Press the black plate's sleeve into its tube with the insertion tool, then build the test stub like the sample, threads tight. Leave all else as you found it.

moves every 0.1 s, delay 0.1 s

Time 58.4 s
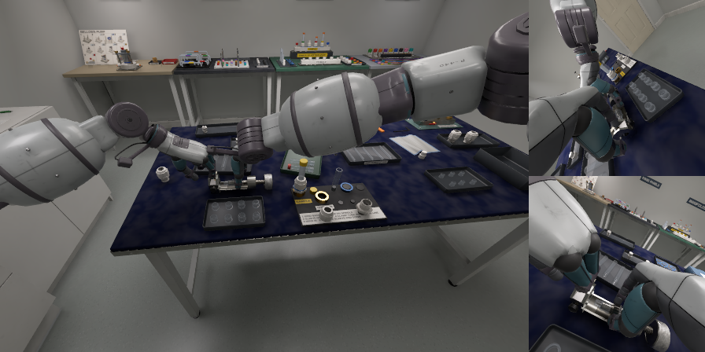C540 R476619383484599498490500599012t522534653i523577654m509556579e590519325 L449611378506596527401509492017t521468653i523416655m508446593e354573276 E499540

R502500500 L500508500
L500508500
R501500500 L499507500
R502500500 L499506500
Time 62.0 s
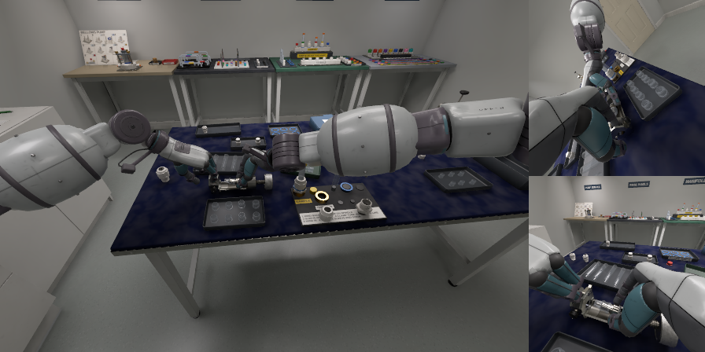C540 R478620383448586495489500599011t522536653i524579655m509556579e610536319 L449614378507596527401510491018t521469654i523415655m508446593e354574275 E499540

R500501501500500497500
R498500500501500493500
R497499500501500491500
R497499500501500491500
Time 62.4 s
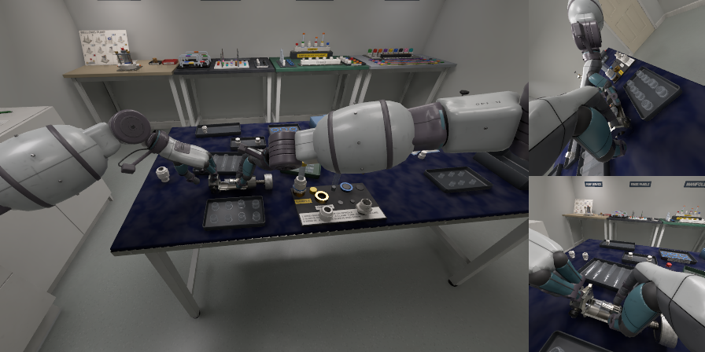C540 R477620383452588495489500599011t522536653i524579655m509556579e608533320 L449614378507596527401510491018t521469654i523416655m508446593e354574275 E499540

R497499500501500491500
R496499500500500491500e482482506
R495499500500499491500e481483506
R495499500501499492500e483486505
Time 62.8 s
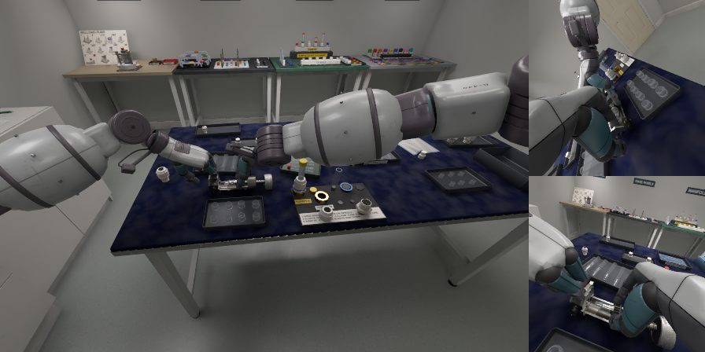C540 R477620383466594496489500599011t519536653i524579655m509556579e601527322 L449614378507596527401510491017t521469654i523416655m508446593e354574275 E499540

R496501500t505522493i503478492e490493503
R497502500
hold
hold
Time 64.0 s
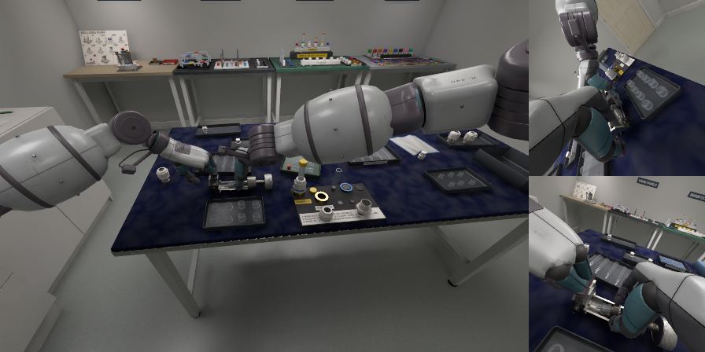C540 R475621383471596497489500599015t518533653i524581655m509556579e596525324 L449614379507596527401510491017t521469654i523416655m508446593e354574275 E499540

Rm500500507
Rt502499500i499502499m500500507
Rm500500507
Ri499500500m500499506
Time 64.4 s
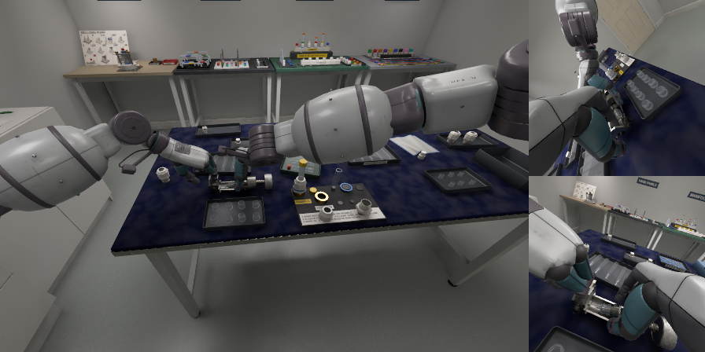C540 R475621383471596497489500599021t520529653i523586655m509556586e596525324 L449614379507596527401510491017t521469654i523416655m508446593e354574275 E499540

R499501500500500499500m500500503
R498501500500500497500m500500502
R497501501500499496500m500500502
R497501501500499496500
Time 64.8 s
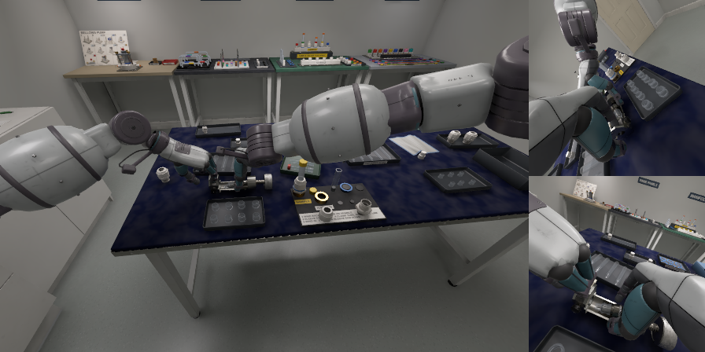C540 R475621383474596497488500599021t521529653i522587655m509555591e595524324 L449614379507596527401510491017t521469654i523416655m508446593e354574275 E499540

R497501500500499496500
R497501500500498496500
R497502500500499497500
hold
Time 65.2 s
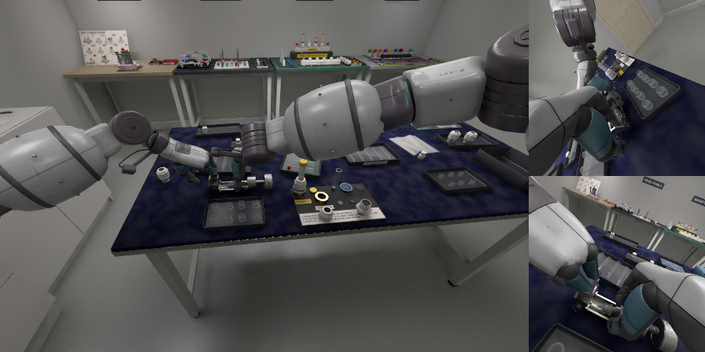C540 R474621383479598497486500599021t521529653i522587655m509555593e592522325 L449614379507596527401510491018t521469654i523416655m508446593e354574275 E499540

hold
hold
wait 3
R500501501 Li500504500
hold
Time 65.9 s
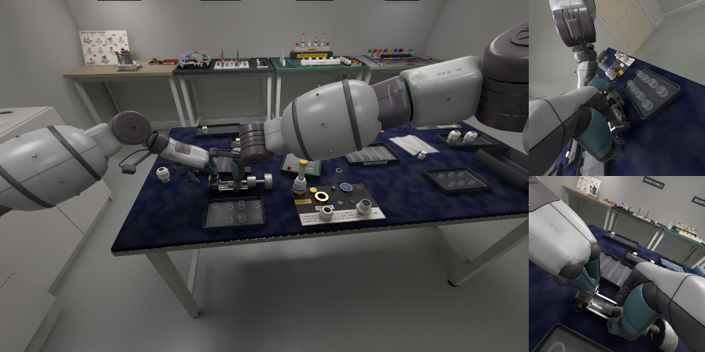C540 R474622383480598497487500599021t521529653i522587655m509555593e591522326 L449614379507596527401510491018t521469654i523416655m508446593e354574275 E499540

hold
Li501504500
hold
R502501501500501499500
R504501502500502499500 Li501504499
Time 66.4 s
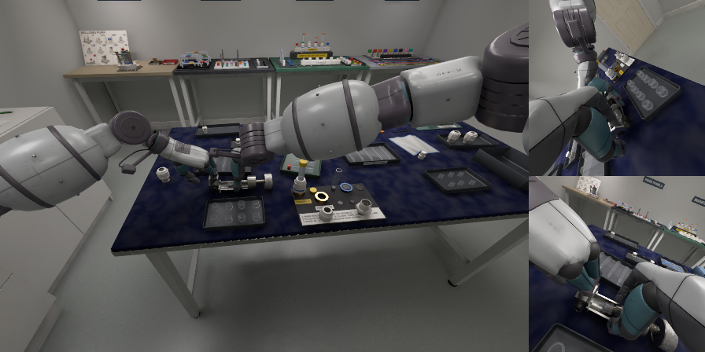C540 R474622383480598497487500599021t521529653i522587655m509555593e591522326 L449614379507596527401510491017t521469654i522416655m508446593e354574275 E499540

R503500501500502500500
hold
hold
hold
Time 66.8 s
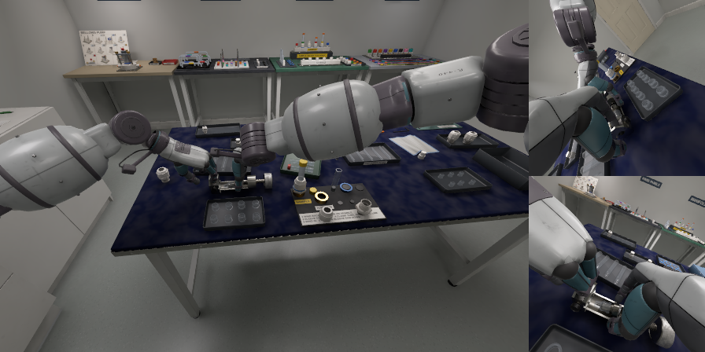C540 R475622383480598497489500599021t521529653i522587655m509555593e591522325 L449614379507596527401510491017t521469654i523416655m508446593e354574275 E499540

Rt501503500i501495500
Rt501506500i501492500
Rt501509500i501489500 Li501504499
Rt500504500i500497499
Rt500504499i501493498m500500499
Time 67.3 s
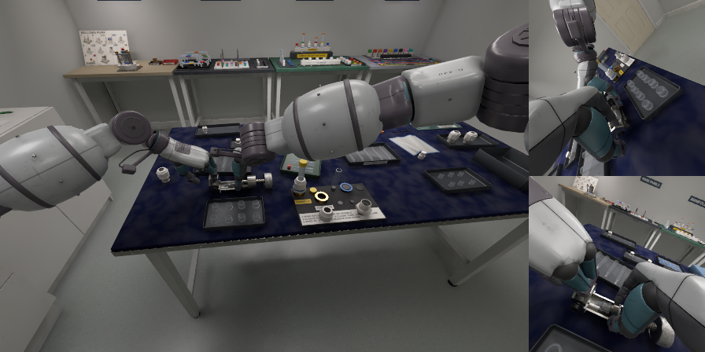C540 R475621383480598498489500599013t522534653i523581656m509555593e591522325 L449614378507596527401510491017t521469654i523416655m508446593e354574275 E499540

Rt501509497i502488496m500499496
Rt501512497i502485496
Rt501513497m500500496
Rm500500496
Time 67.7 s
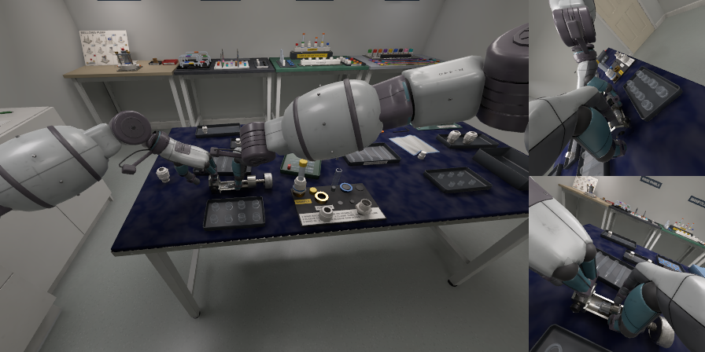C540 R475621383480598498489500599011t522535653i524578654m509554589e591522325 L449614378507596527401510491018t521469654i523416655m508446593e354574275 E499540

Rm500500496
Rm500500496
hold
Rm500500496
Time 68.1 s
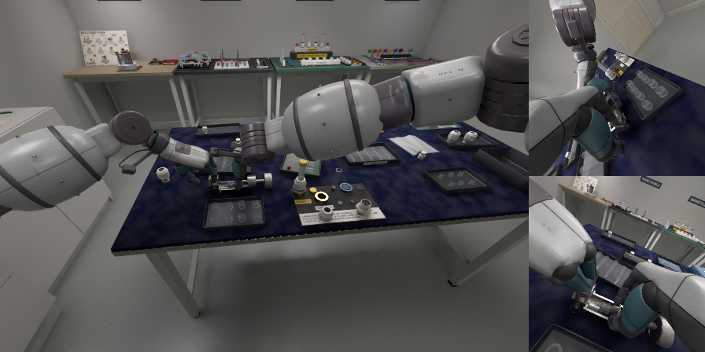C540 R475621383480598498489500599011t521535653i523578654m509554585e591522325 L449614378507596527401510491018t521469654i523416655m508446593e354574275 E499540

hold
R501500501m500500496
R501499501e499494499
R502499501i502488497m500501498e500495499
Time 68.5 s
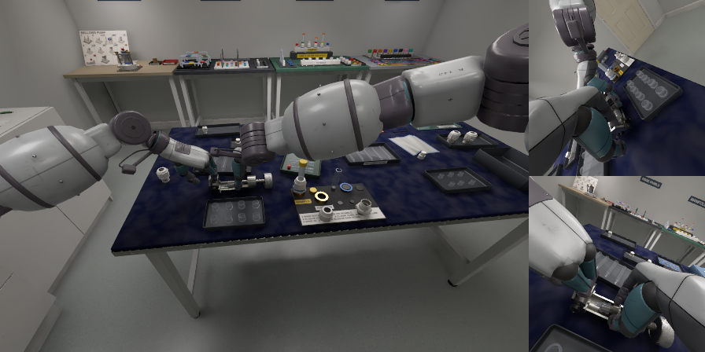C540 R476621383480598498489500599011t521535653i523578654m509554580e591522325 L449614378507596527401510491018t521469654i523416655m508446593e354574275 E499540

R502499501t501508498i501492498
R503499500t501505499i501495499
R503499500
Rm500500501
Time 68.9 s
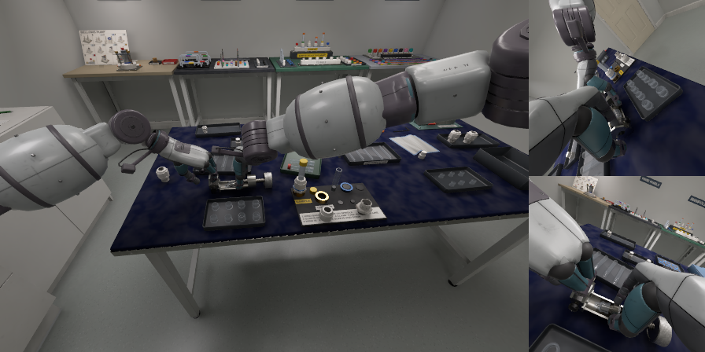C540 R477620383480598497489500599012t521535653i523579655m509555578e592520325 L449614378507596527401510491018t521469654i523416655m508446593e354574275 E499540

R500499501
R500500501
R500501502
hold
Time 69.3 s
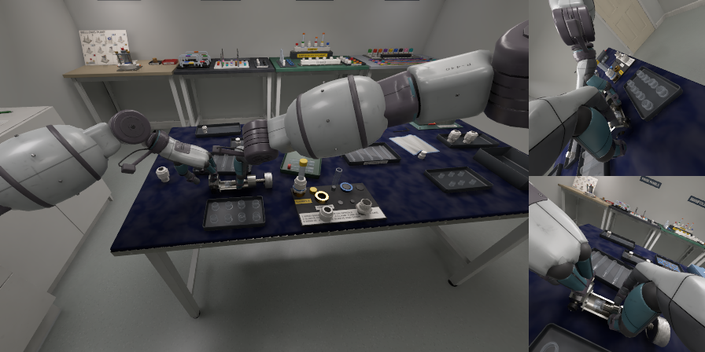C540 R477620383480598497489500599012t522535653i524580655m509555579e592520325 L449614378507596527401510491018t521469654i523415655m508446593e354574275 E499540

R501502501
R501502500
Li501505500
R500501499t500507498i501493498
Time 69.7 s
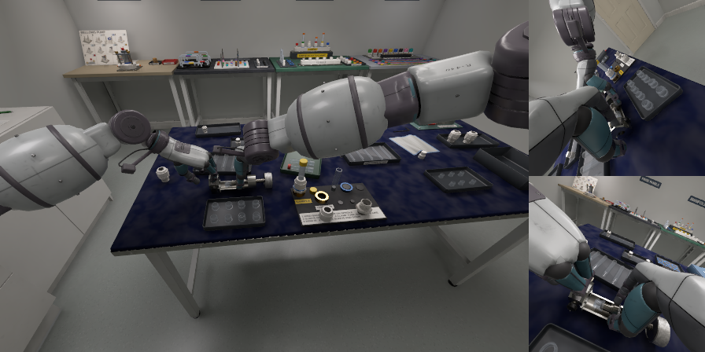C540 R477620383480598497489500599012t522535653i524579655m509555579e592520325 L449614378507596527401510491018t521469654i523415655m508446593e354574275 E499540

Rt500509498i501491498
R500500500t500510498i501489497m500500499
R501500501t500507499i501491498
R502501501t500504499i501494498
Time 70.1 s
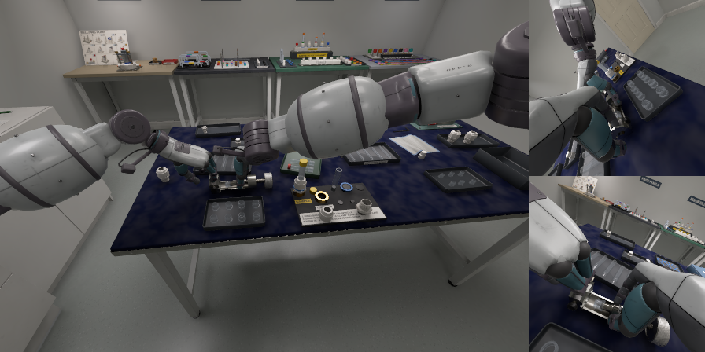C540 R477620383480598497489500599011t522536653i523580655m509555579e593520325 L449614378507596527401510491017t521469654i523416655m508446593e354574275 E499540

R502501501t500505499 Li501505499
R502501501t500507498i501492498
Rt500508498i501491498
R500501501t499510498i501489498
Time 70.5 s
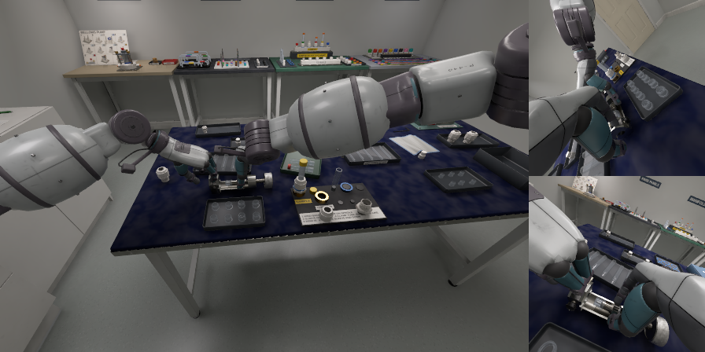C540 R478620383480598497489500599012t523535653i524580655m509555578e593520324 L449614378507596527401510491018t521469654i523416655m508446593e354574275 E499540

R498501501t499511497i501488497
Rt500513497i502487497 Li501505499
R499501500i502487496
hold
Rt500510497i502490497m500501500
Rt500506499i501494499
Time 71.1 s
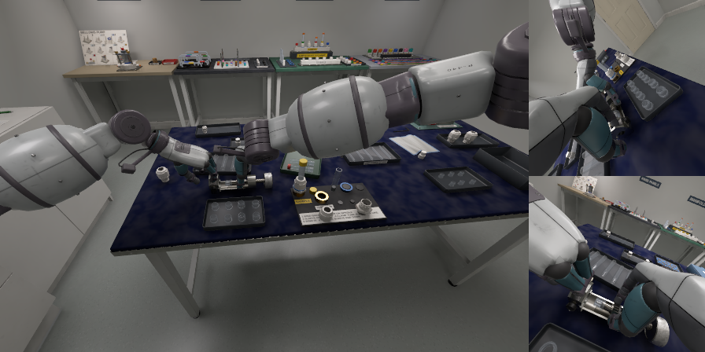C540 R478620383480598497489500599011t522535653i523579655m509555578e593520325 L449614378507596527401510491017t521469654i523416655m508446593e354574275 E499540

Rt500501500i500499500m500499500
Rt500499500i499500500m500499500
Ri500500499
Rt500499500i500501500
Rt500499500 Li501505499
Rt500496500i499503500
Rt500495500i499505500m500499505
Rt500497500m500500507
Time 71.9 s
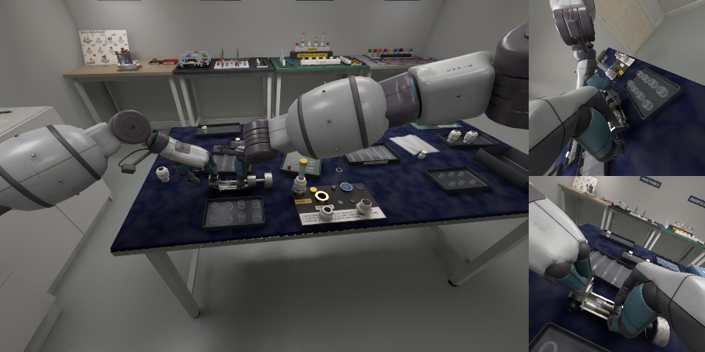C540 R477620383480598497489500599015t522533653i523582655m509555578e593520325 L449614378507596527401510491018t521469654i523416655m508446593e354574275 E499540

Rm500500507
R497500501m500500508
R490501500m500500503
R483501499m500500503e485500505
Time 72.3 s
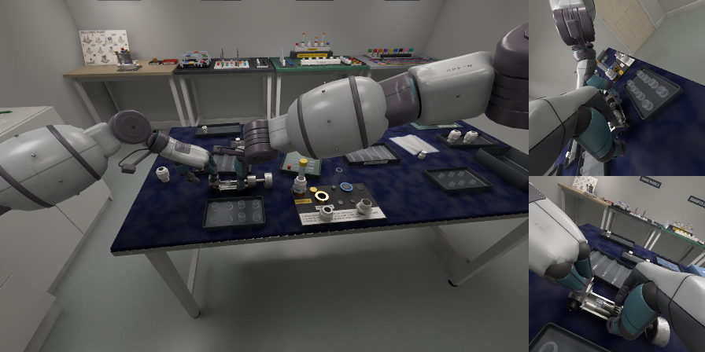C540 R477620383480598497489500599021t522529653i522586655m509554587e592521325 L449614378507596527401510491018t521469654i523416655m508446593e354574275 E499540

R480501499m499500503e483500506
R482500499e486500504
R489501500m500500503e491500503
R495501500e496500501
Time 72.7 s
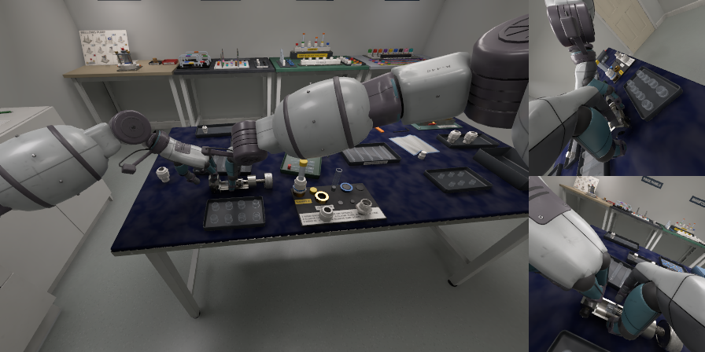C540 R470621383480598497489501599021t522529653i522587655m508554591e586521327 L449614378507596527401510491018t521469654i523415655m508446593e354574275 E499540

Re499500500
hold
hold
Rt500502500i501496500
Rt500506500i501493500
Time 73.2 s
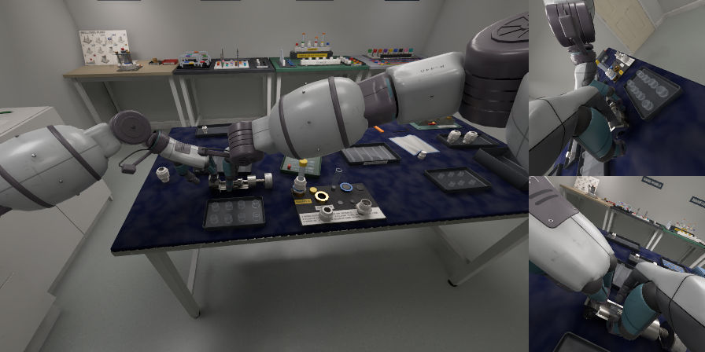C540 R468621383480598497489500599021t522529653i522587655m509554593e585521327 L449614378507596527401510491018t521469654i523415655m508446593e354574275 E499540

Rt499509500i501490500
Rt500511500i501494500
Rt500503500i501494500
R499500501t500500499i500497499
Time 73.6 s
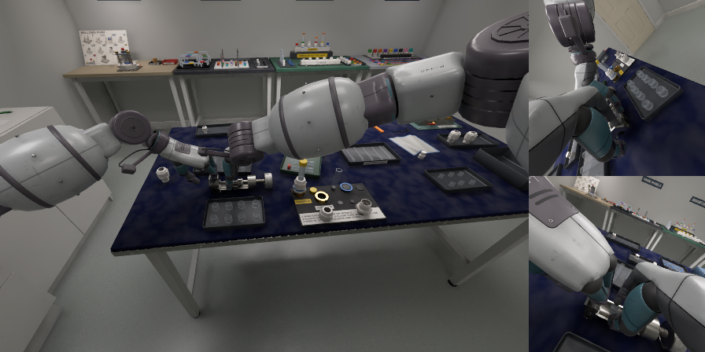C540 R468621382480598497489500599008t521537653i523578655m509554593e585521327 L449614378507596527401510491018t521469654i523415655m508446593e354574275 E499540

Rt500502499i500493498m500500498
Rt501507498i501491497m500499496
R501500500t501508498i502490497
R505500500m500500496
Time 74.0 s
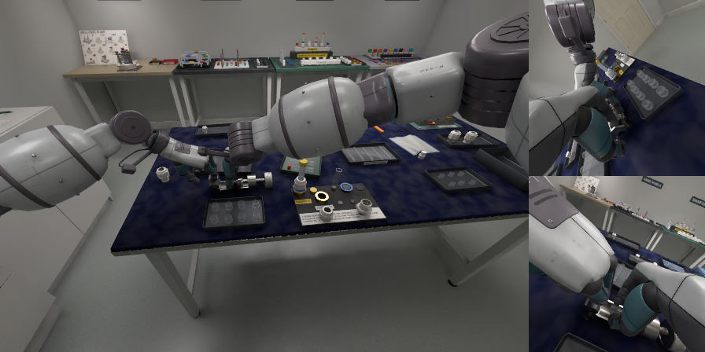C540 R468621383480598497489500599008t521537653i523577655m509554591e585521327 L449614378507596527401510491018t521469654i523415655m508446593e354574275 E499540

R509500500m500500496
R511500501m500500496 Li501506499
R510500502m500500496
Rm500500496
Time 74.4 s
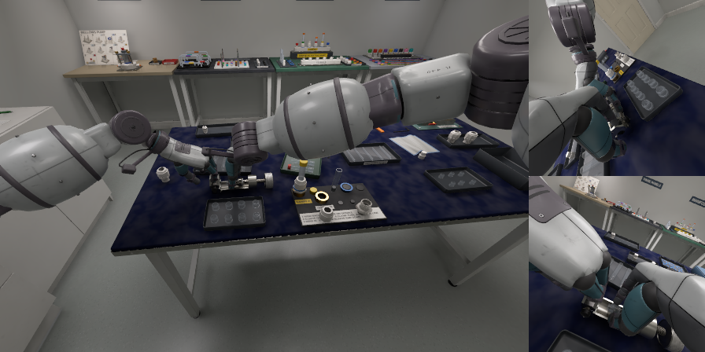C540 R471621383480598497489500599007t523538653i524577655m509554586e588521326 L449614378507596527401510491018t521469654i522414655m508446593e354574275 E499540

R503500501 Li501507499
Rm500500497 Li501508499
hold
Rt499506498m500501498 L498503500
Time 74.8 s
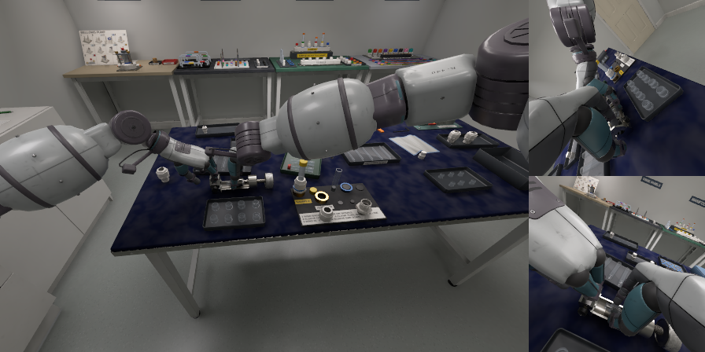C540 R472621383480598497489500599007t523538653i524577655m509554582e589522326 L449614378507596527401510491018t521469654i522414655m508446593e354574275 E499540

Rt499501499i499498498m500500503 L498498500
R501496501t499493500i498508499m500500508 L498490500i502510498
R501485500t499489501i498513500m500500511e502488497 L498480500
R503473502499498500500t499489501i498513501e505479494 L498477500
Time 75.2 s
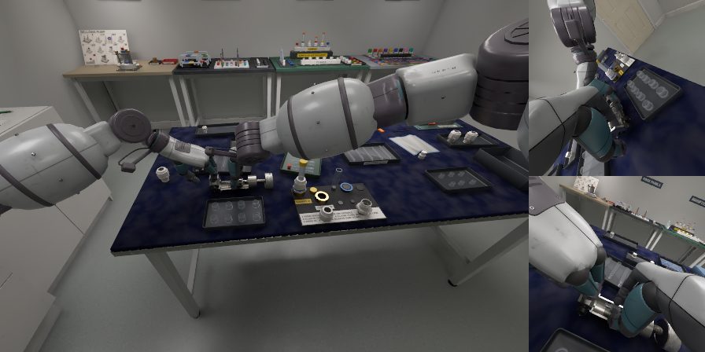C540 R472620383480598497489501599010t522535653i523578654m509554584e589521326 L449613378507596527401509491017t521469654i523416655m508446593e354574275 E499540

R511467508494492500500t499494500i499507500m499501505 L500485502496499500500i499498501
R518469515489487500500t500498500 L501494505493499500500i498494501
R518476517489487501500 L501500506494499500500i499493501
R514487514491489501500 L500502504497499500500
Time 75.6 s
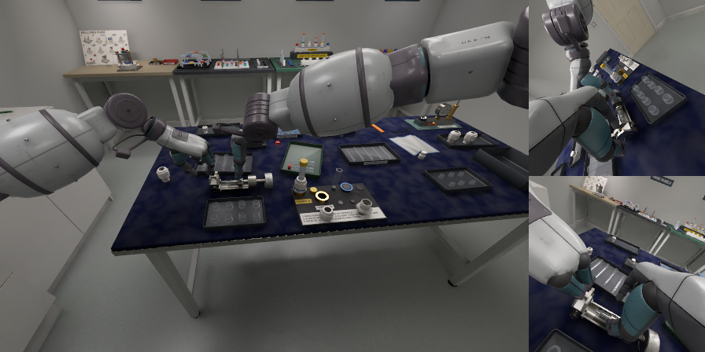C540 R476609385481598490481506598026t521526653i522590655m508554592e593513323 L448606379507597523401509490015t521469654i524421654m508446593e356571279 E499540

R508494507495493501500 L499501502
R503497503498497501500 L500500501499500500500
hold
R501500500
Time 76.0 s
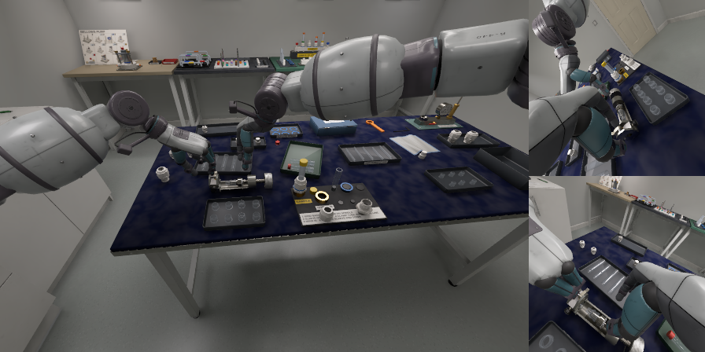C540 R481603389482596477468516593027t521526653i522591654m508555593e597514322 L448606380506598519401509489017t521469654i523416655m508446593e356571280 E499540

hold
hold
hold
R495500504494495500500t500502500 L499507501
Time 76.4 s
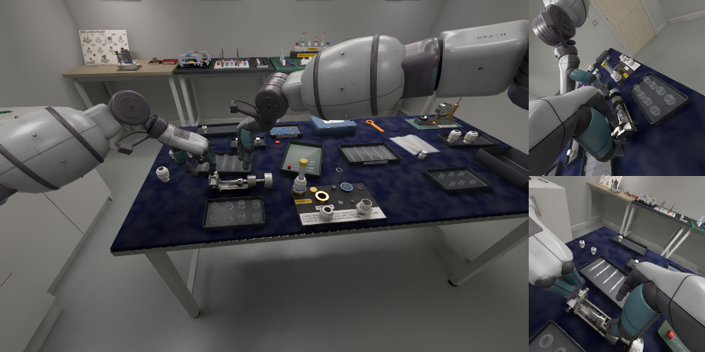C540 R481603389482596477468516593027t521526653i522591654m508555593e597515322 L448606380506598518401509489017t521469654i523416655m508446593e357571280 E499540

R489500508489489500500t500504500i500497500 L499514502500501500500
R483501512484484501500i500496500 L499516503
R479501514480481501500 L500513502
R478501512480481501500t500506499i500495500m500500499e445534519 L500511500e499501498
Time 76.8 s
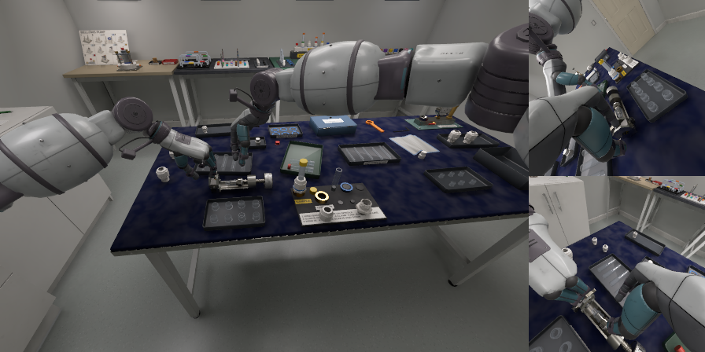C540 R476603392488589457452533581022t521529653i522588654m508555593e590523326 L448611381506598518401508490017t521469654i523416655m508446593e357573280 E499540

R478502510483482501500t500501500i500500501m501500500e438529515 L499509499
R477509508486485501500t500503500i500498500e436529511 L499512500i499498501
R471527505490490501500t500498500i500501500m500500501e441531505 L499516501
R472538500495495500500t500498500e457529502 L499521501
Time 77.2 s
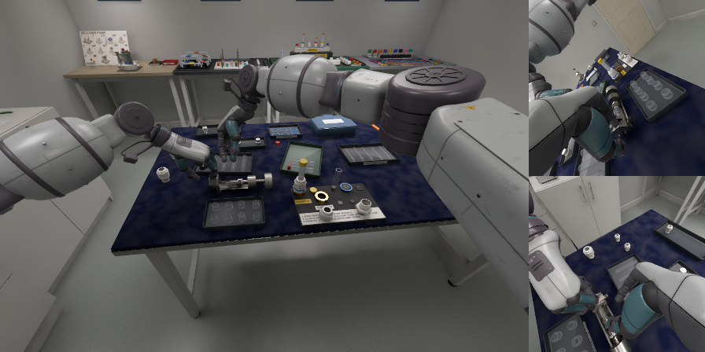C540 R466605395500576435434549557018t522532653i522586655m509554592e564537333 L448613381508598519401510490016t521469654i523418654m508446593e357574281 E499540

R484535494e485518500 L499525501i499497501
R496524490 L499527501i499496502
R502514489 L499527501i499495502
R502506492
